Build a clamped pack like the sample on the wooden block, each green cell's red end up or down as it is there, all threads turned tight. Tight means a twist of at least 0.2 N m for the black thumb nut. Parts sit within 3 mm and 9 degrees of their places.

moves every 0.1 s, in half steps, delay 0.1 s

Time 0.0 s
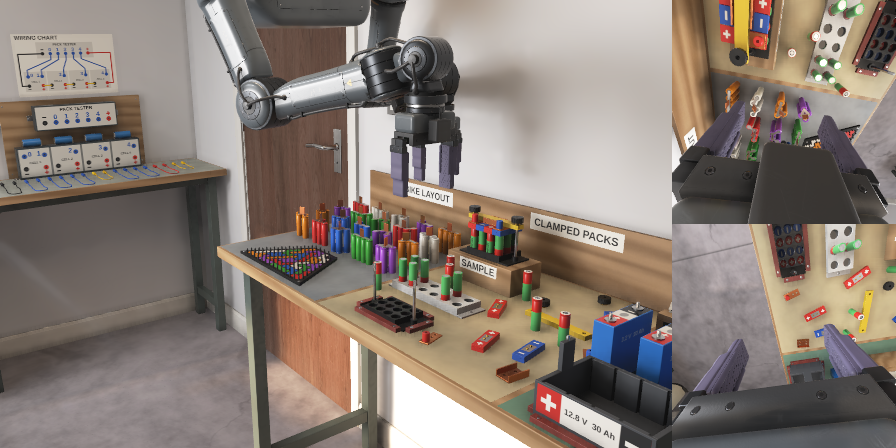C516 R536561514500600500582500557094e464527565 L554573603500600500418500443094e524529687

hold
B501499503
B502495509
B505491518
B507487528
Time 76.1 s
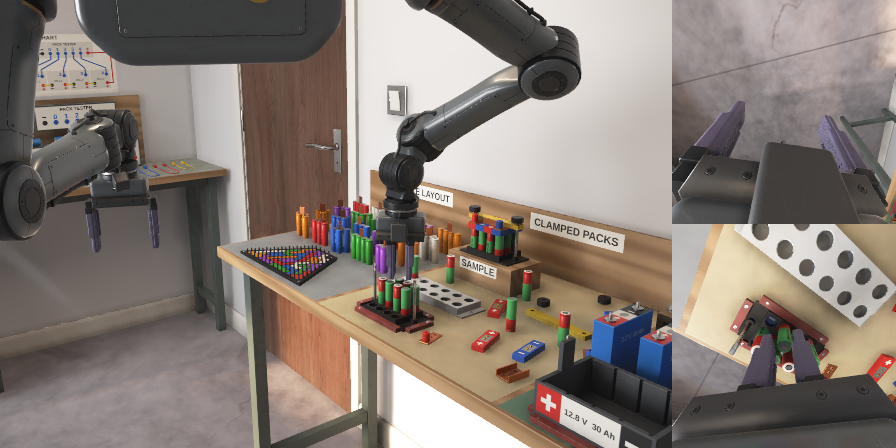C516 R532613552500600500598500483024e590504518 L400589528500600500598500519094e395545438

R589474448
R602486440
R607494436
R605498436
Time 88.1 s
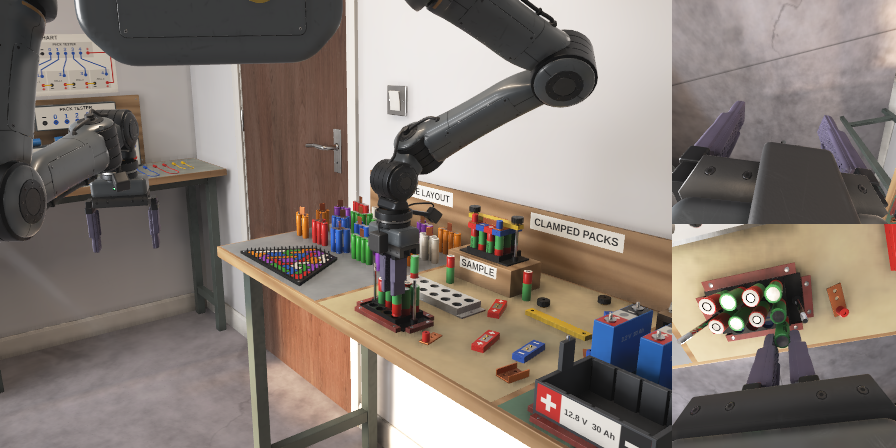C516 R524616533500600500558500418017e588512507 L401590528500600500598500519094e395545438

R500514500
R500514500
R500508500
R500502500
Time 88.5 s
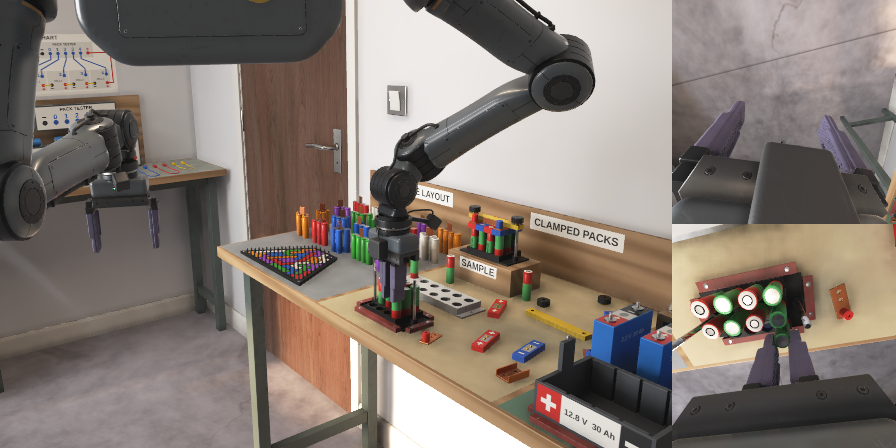C516 R524619533500600500558500418017e588513507 L401590528500600500598500519094e395545438

hold
hold
R500502500500500500510
R500502500500500500507
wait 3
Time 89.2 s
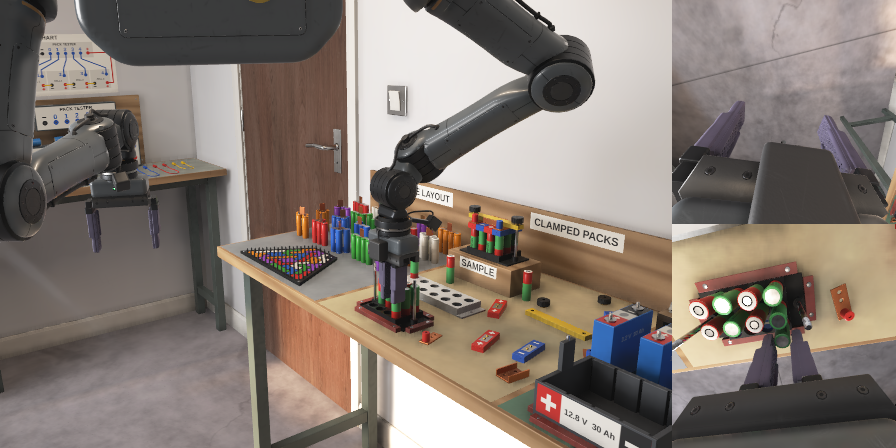C516 R524619533500600500558500418025e588513507 L401590528500600500598500519094e395545438

hold
R500490500
R500474500
R505454509500504498505
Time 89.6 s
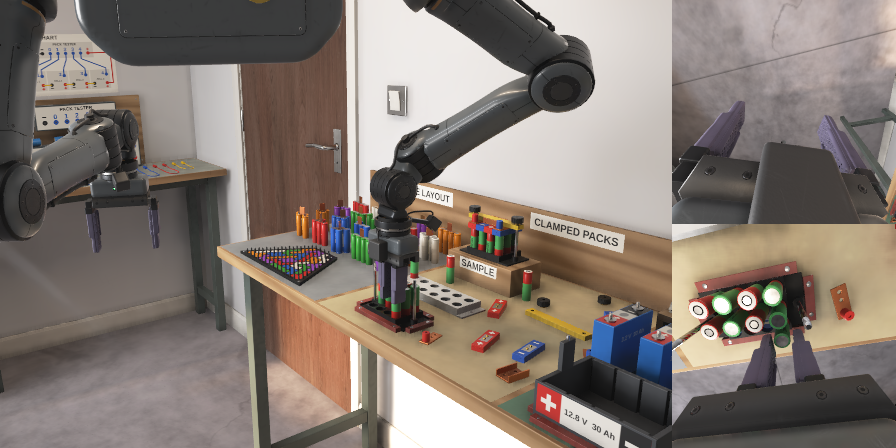C516 R524618533500600500557500418024e588512507 L401590528500600500598500519094e395545438

R516436524502510496500
R531442553503520494500
R550466583503532492500
R562488603505540490500
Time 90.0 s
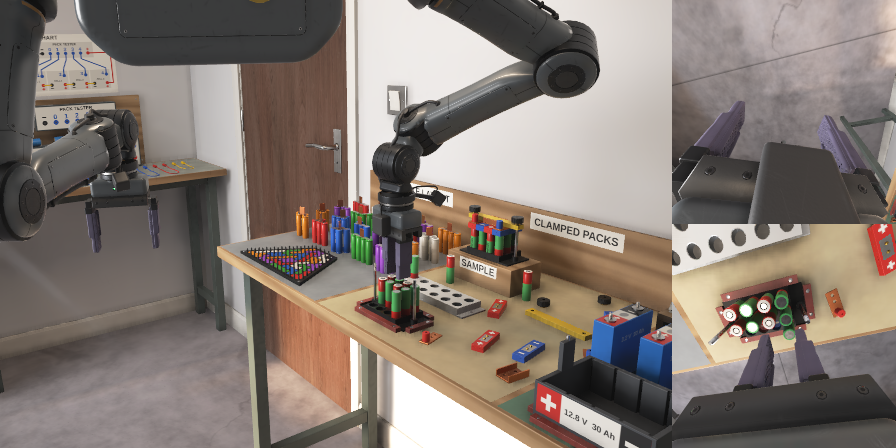C516 R529606542503600501548500412029e590507512 L401590527500600500598500519094e395545438

R568502609505542490500
R568510609503542490500
R566512609501542488500
R564512607501542488500
